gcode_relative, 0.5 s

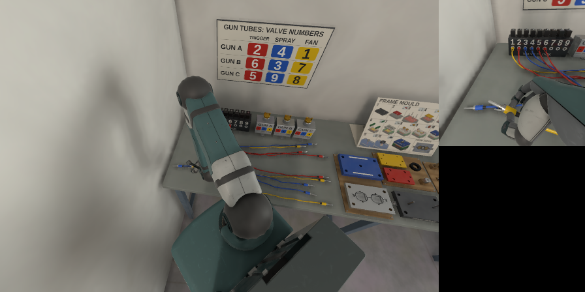R 458 -45 75, 42 47 -78, 49 -84 -24, 1, tips 17 34 106, 20 56 108, 7 45 63. Base. Head -37 55. Camera -2 130 953, 46 -34 -82, -60 -80 0

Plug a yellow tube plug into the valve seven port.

G91 G1 X15.2 Y-99.8 Z1.7 A8.9 B4.7 C-23.2 S0.0
M100 (thumb) 1.4 1.0 -0.6
